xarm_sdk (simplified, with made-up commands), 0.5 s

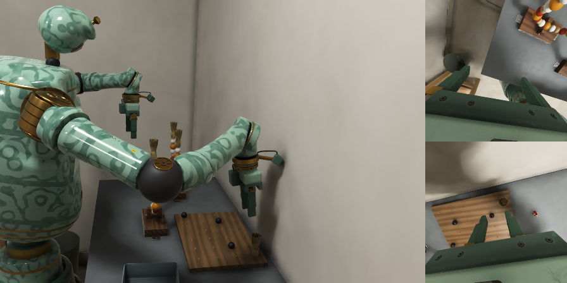R 574 -317 153, 15 -1 -99, -12 -99 0, 39. L 360 332 215, 0 -1 -100, 1 -100 1, 110. Base. Camera 123 -1173 583, 35 90 -25, 94 -35 6
right.set_servo_cartesian([574.0, -316.6, 152.6, -179.7, -8.6, -7.0])
right.set_gripper_position(305)
left.set_servo_cartesian([360.0, 332.3, 214.6, 179.6, 0.0, 0.4])
left.set_gripper_position(850)
base.move(0.0, 0.0, 0.0)

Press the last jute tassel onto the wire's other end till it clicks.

right.set_servo_cartesian([590.6, -342.9, 104.7, -179.8, -9.1, -7.1])
left.set_servo_cartesian([359.9, 332.4, 214.6, 179.6, 0.0, 0.4])
base.move(0.0, 0.1, 0.0)
